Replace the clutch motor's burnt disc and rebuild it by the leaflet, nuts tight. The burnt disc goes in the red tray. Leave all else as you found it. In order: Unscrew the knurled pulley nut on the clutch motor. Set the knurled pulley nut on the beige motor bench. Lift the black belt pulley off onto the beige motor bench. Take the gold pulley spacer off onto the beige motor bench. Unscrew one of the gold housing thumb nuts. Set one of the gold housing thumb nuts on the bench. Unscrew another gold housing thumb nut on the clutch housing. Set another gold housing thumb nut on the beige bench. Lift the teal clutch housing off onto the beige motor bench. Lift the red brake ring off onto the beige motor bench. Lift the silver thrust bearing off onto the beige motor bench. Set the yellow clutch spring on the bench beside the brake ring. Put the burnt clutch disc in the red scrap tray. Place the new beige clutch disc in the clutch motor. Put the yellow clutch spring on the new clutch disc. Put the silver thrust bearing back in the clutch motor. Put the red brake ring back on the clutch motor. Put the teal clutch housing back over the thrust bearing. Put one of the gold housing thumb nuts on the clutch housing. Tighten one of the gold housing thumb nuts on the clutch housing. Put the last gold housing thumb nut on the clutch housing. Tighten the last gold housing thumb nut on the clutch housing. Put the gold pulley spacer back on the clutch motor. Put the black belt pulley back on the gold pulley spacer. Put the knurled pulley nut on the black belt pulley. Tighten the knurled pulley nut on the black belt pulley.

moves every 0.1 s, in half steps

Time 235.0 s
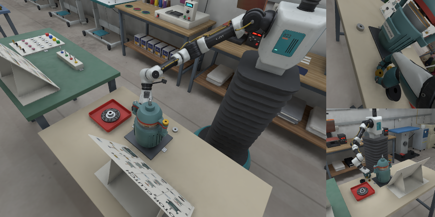C546 R493688427500600500503500400020t515529624i523563625m506564625r491540559l479539553e556613487

Rr500501498l500501499
R504496499
hold
Rr499501499l500501499
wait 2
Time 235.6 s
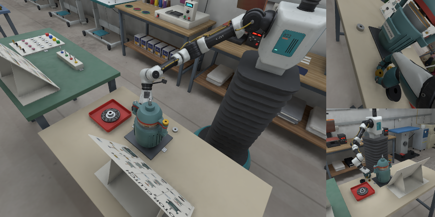C546 R493688427500600500503500400020t515529624i523563625m506564625r490541557l478541551e556613488

R502476500r500502499l500501499
R502454500
R498420498500504500500
R499398496500510500500
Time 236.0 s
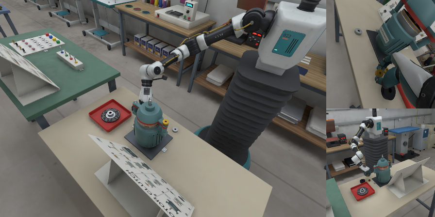C546 R493679427500600500501500400020t515529624i523563625m506564625r490543556l478542551e555609492

R492376487498516500500
R490368476500520500500
R482368461500522500500t501515496m499492497
R475374450500522500500
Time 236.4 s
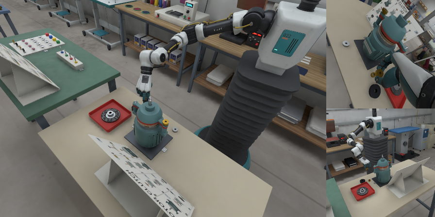C546 R490655422499600501489500401020t515529624i523563625m506564625r490543556l478542551e549595500

R469380437498522500500
R467388428500522500500
R465398416500522500500
R464410409500522500500
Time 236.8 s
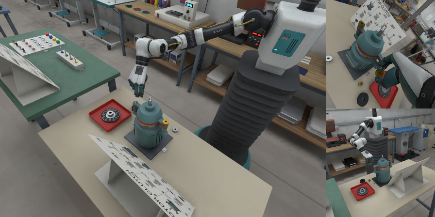C546 R483635409500600500475500403019t515529624i523563625m506564625r490543556l478542551e547598488

R469436414500516500500t501516495m500491497
R475464427500510500500t501518494i499492498m500490497
R487498453t501519494
R496516475i499491497m500489496
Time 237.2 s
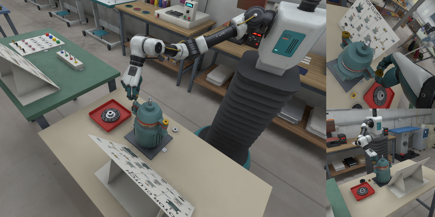C546 R479630397501600500469500405019t515530624i523563625m506564626r490543556l478542551e547602465

R501516492
hold
hold
hold
hold
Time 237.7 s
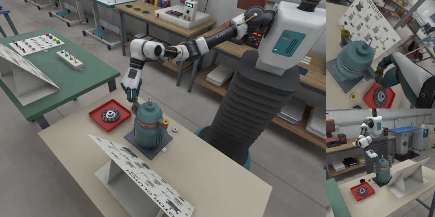C546 R478632395500600500469500405019t515529624i524562625m506564626r490543556l478542551e547603463

hold
R504498503
R504502503
R504506503
R504508501
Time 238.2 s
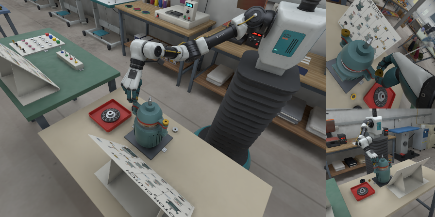C546 R478633396500600500469500405019t515529624i524562625m506564626r490543556l478542551e548604464

R504508501
R504508501
R504506501
hold
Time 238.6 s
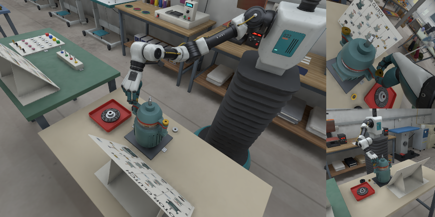C546 R478635396500600500469500405019t515529624i524562625m506564626r490543556l478542551e548605464

hold
R504496501500506500500i499493498m499489495
R502496500500538500500
R504496501500574500500
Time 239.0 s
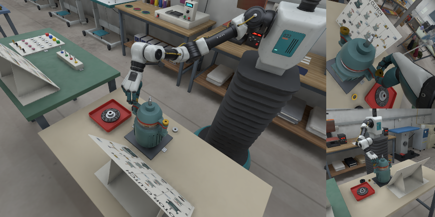C546 R478636396500600500462500407019t514529624i524562625m506564625r490543556l478542551e549606464

R504496501500600500500
R504496501500608500500
R502496500500612500500
R502496500502614500500
